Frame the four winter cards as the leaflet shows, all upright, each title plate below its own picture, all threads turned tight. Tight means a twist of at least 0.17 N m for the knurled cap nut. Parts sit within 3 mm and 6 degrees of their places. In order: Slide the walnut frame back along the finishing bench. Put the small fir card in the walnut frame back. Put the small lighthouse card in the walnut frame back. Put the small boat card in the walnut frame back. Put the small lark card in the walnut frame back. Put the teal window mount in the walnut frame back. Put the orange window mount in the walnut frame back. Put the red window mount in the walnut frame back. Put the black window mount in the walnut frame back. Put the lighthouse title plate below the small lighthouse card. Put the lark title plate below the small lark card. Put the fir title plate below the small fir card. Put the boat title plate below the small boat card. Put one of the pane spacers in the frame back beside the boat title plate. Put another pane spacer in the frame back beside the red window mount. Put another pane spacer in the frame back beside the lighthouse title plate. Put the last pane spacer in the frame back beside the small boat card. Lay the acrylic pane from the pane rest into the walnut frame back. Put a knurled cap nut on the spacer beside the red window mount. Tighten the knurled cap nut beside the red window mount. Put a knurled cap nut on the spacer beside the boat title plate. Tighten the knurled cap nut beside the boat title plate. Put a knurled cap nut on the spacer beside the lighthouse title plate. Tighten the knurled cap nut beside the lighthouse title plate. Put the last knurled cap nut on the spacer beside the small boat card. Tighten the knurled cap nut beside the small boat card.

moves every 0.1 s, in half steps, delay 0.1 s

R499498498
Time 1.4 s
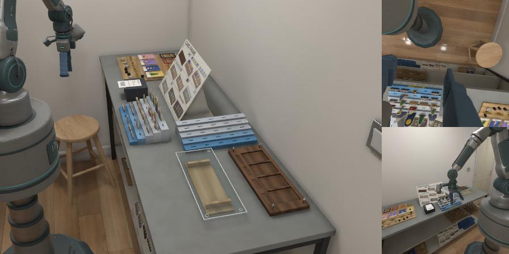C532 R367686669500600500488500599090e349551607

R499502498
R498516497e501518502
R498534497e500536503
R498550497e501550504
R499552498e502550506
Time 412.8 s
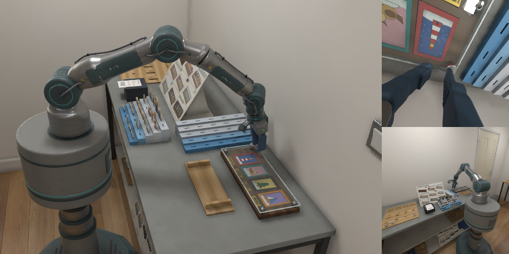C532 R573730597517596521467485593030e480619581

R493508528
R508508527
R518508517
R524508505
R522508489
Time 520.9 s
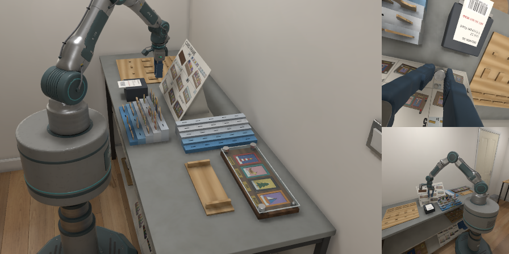C532 R464709715496599514476485596024e424590644

B511425499
B511427499
B511431499
B510435500
B509440500
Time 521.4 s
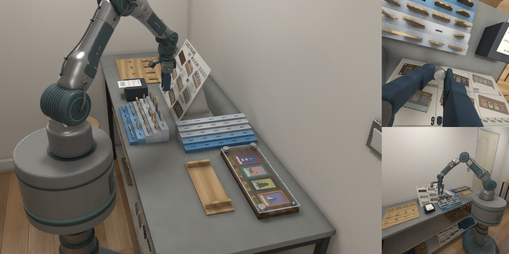C532 R475709680496599514477485596024e435590608

B508446500
B507453499
B506461499
B505469500
B503477500
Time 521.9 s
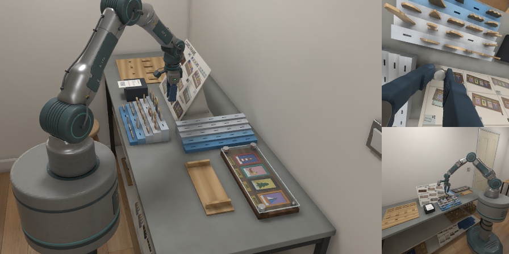C532 R482709656496599514477485596024e443590583

B502486500
hold
hold
hold
hold
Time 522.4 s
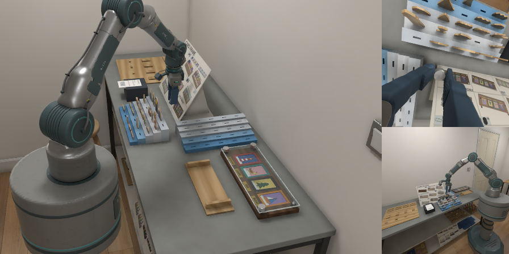C532 R483710652496599514477485596024e444590577

hold
hold
hold
R508484484
R523474467
R547474436500498500500
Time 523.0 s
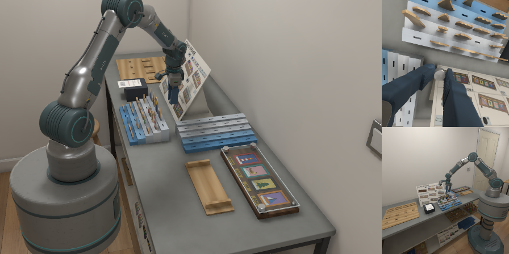C532 R483709651496599514477485596024e444589576

R566486412500494500500
R578500398500492500500
R580508394500494500500
R578518395497494500500
R580520394499492498500
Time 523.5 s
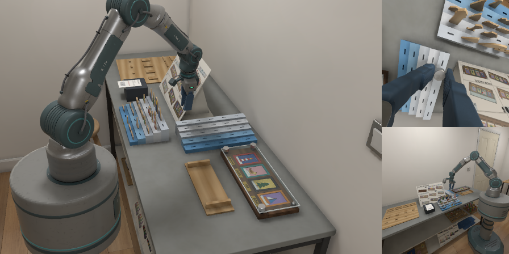C532 R500707630495599515473484595024e451585565

R578524395499492498500
R580522394499492498500
R580522397499492498500
R581520395499492498500
R580520394500490500500
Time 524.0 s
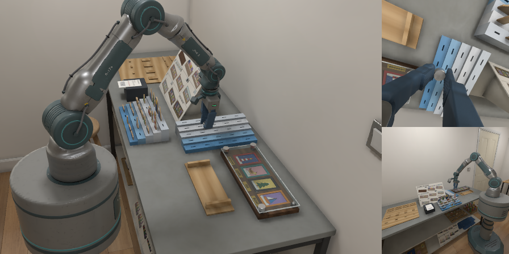C532 R523714602494599514465485592024e466589552

R580516394500490500500
R580512394499490498500
R580510394499490498500
R580508394499490498500
R580504394499490498500
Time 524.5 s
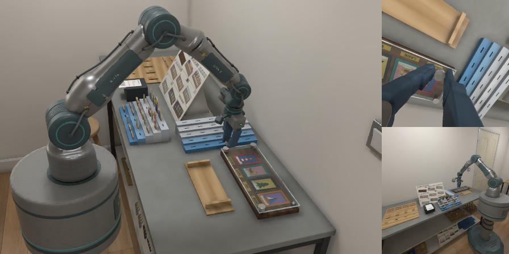C532 R542718578493599514458484589024e477594543

R580502394499492498500
R581500395499492498500
R583500394499492498500
R583502394499492498500
R580504394499492498500
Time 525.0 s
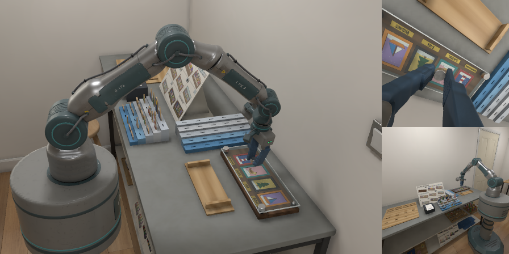C532 R563719552492599513451485586024e488604530

R581506395499492498500
R578510398499494498500
R574516403499496498500
R562522420499496498500
R547526439
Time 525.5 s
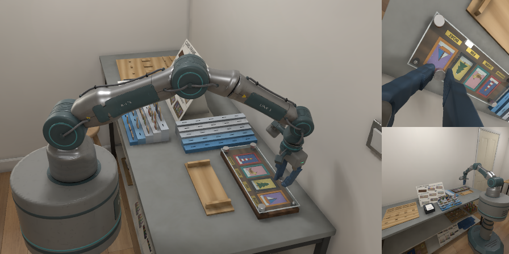C532 R583721526491599513446485583024e500623517

R528526461
R516522478
R507514490
R504508495
R500502497
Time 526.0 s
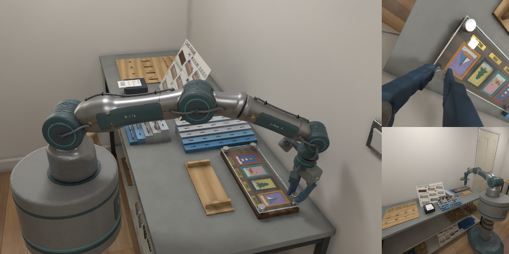C532 R591728516491599512445485582024e505638512

hold
hold
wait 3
R495498504
hold
hold
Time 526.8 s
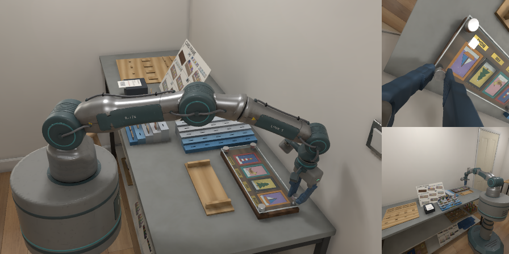C532 R592728515492599512445485582024e505639511

R497496502
hold
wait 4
R496492501502502499500
R496490501502504499500
R496490501500506500500
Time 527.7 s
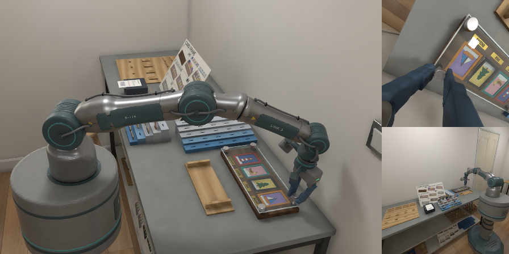C532 R592728516492599513445485582024e505638512

R497494502500506500500
R497500502
R496504501
hold
hold
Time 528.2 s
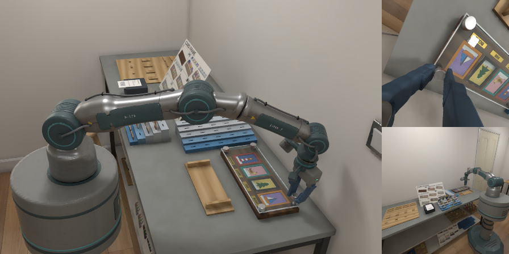C532 R592728516492599513448485584024e505637511

R498496501
hold
hold
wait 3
R494506502
R494514502
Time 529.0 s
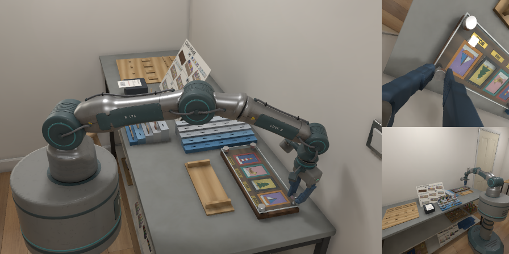C532 R592728516493599513448485584024e505638511

R494518502498500501500
R496514501
R496510501
R496506501
R497502502
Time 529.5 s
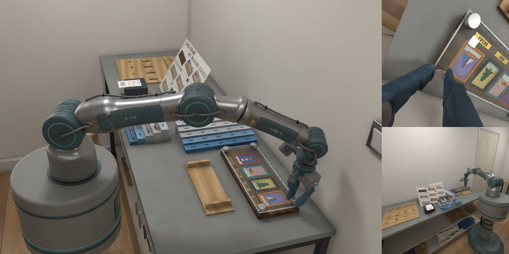C532 R591732516492599512448485584024e505640512

hold
hold
R496496501502500499505
hold
R496496501500500500500
